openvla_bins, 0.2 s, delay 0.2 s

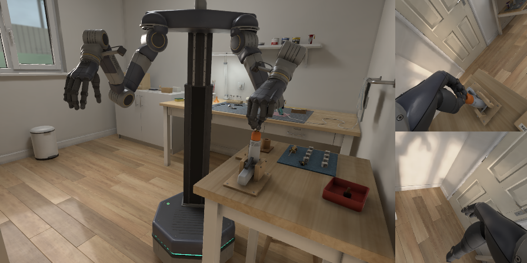R -356 -96 724, -3 96 29, -4 28 -96, 96, tips 15 -12 123, 21 106 124, 4 106 125, -13 107 122, -28 104 102. L 179 -18 653, -3 96 28, 76 -17 63, 0, tips 16 -45 121, 23 -54 124, 6 -53 123, -10 -40 62, -21 -39 56. Base. Camera 335, 3 -96 -28

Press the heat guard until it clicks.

128 128 128 128 128 128 255 128 128 128 128 128 128 128 128 128 128 128 128 128 128 128 128 132 129 128 128 128 6 128 126 128 128 129 128 128 129 128 128 128 128 128 128 128 128 128 128
